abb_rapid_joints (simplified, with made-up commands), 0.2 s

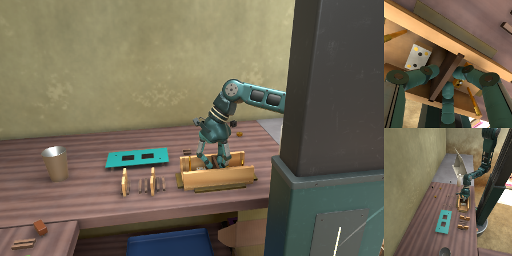R joints -50 -21 117 23 -68 136, 196 182 54, 2 -8 -100, 0 -100 8, 22, tips 0 -24 153, 14 8 153, -14 8 152. Torso joints 837. Base. Camera -621 358 534, 91 -11 -39, -13 -99 -3
MoveAbsJ [-49.7,-21.4,116.7,23.0,-68.2,135.5], v10, fine, tool0;
g_MoveTo 21.6;
Set_thumb [0.0,-24.2,152.6];
Set_index [14.3,8.2,152.6];
Set_middle [-14.3,8.3,151.8];
Set_torso [836.7];
Set_base [0.0,0.0,0.0];

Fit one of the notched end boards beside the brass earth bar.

g_MoveTo 26.1;
Set_thumb [0.0,-22.0,152.6];
Set_index [18.0,10.9,152.6];
Set_middle [-17.9,10.1,152.0];
Set_base [0.1,0.0,0.0];
